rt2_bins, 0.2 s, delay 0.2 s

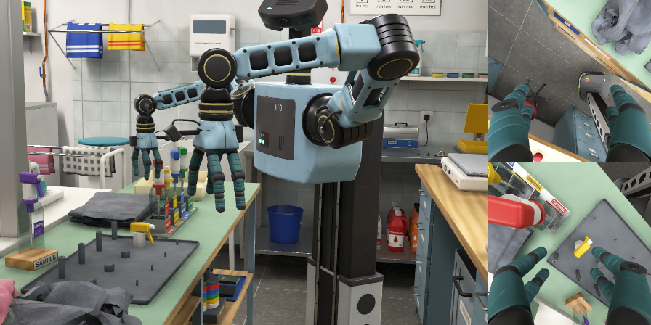R 269 -573 229, -2 -1 -100, -12 99 0, 63, tips 19 -40 131, 19 40 131, -19 40 131, -19 -40 131. L 429 368 362, 0 0 -100, 0 -100 0, 112, tips 19 66 131, 19 -66 131, -19 -66 131, -19 66 131. Base. Camera 848 1353 599, -43 -89 -16, -90 43 2

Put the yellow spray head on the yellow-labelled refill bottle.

0 137 138 99 127 127 87 109 128 128 128 128 128 128 128 128 128 128 128 128 128 128 128 128 128 128 0 128 128 128 128 128 128 128 128 128 128 128 128 128 128 128
